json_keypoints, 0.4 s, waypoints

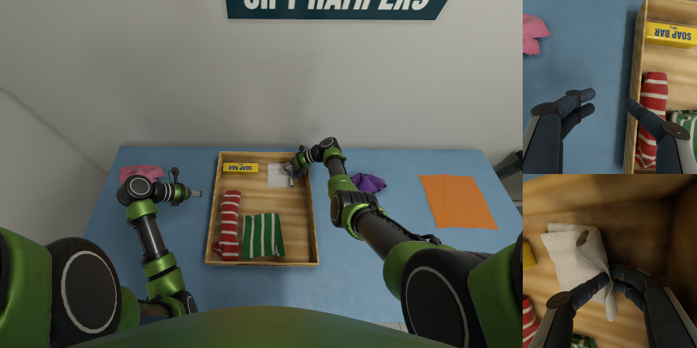R 611 -143 32, 0 28 -96, 0 -96 -28, 0, tips 0 -9 144, 12 8 145, -12 8 145. L 441 276 173, 37 -2 -93, -1 -100 2, 40, tips 0 29 146, 12 -28 147, -12 -28 147. Base. Head 0 60. Camera 100 0 929, 49 0 -87, 0 -100 0
{"right": {"points": [611.5, -176.7, 146.9, 611.5, -133.1, 34.6, 611.4, -152.3, 28.9], "thumb": [0.0, -9.1, 143.6], "index": [11.5, 7.8, 145.4], "middle": [-11.5, 8.1, 145.4]}, "left": {"points": [396.3, 277.9, 284.1, 440.7, 245.9, 173.2, 441.1, 305.6, 172.2], "thumb": [0.0, 28.9, 145.5], "index": [11.5, -27.8, 146.6], "middle": [-11.5, -28.0, 146.6]}, "base": [0.0, 0.0, 0.000], "head": [-0.001, 1.052]}

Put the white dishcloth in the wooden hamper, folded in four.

{"right": {"points": [611.0, -165.6, 152.0, 611.4, -123.0, 38.3, 611.4, -160.0, 30.7], "thumb": [0.0, -19.1, 145.8], "index": [11.5, 17.4, 146.5], "middle": [-11.5, 18.0, 146.5]}, "left": {"points": [396.2, 278.0, 284.1, 440.6, 246.1, 173.3, 441.1, 305.5, 172.3], "thumb": [0.0, 29.1, 145.5], "index": [11.5, -28.0, 146.6], "middle": [-11.5, -28.1, 146.6]}, "head": [-0.002, 1.051]}
